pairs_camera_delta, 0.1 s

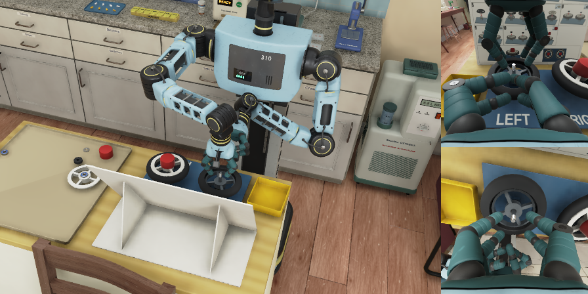R -1 67 1462, -2 67 74, -99 -13 9, 35, tips 18 -25 131, 19 26 131, -19 25 131, -19 -26 131. L 20 29 1512, -31 81 -50, -95 -24 21, 0, tips 1 -1 132, 19 -13 106, -19 -12 106, -19 12 106. Base. Camera 1112, 4 -76 -64

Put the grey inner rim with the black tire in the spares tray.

R: position x=+1 y=+9 z=+8 rotation rx=+0.5 ry=-9.1 rz=-7.7 grip=+1 thumb thumb_x=+1 thumb_y=-1 thumb_z=+0 index index_x=+0 index_y=+1 index_z=+0 middle middle_x=+0 middle_y=+0 middle_z=+0 ring ring_x=+0 ring_y=+0 ring_z=+0 | L: position x=+0 y=+0 z=+0 thumb thumb_x=+0 thumb_y=+0 thumb_z=+0 index index_x=+0 index_y=+0 index_z=+0 middle middle_x=+0 middle_y=+0 middle_z=+0 ring ring_x=+0 ring_y=+0 ring_z=-1 | base forward=+0 left=+0 turn_left=+0.0
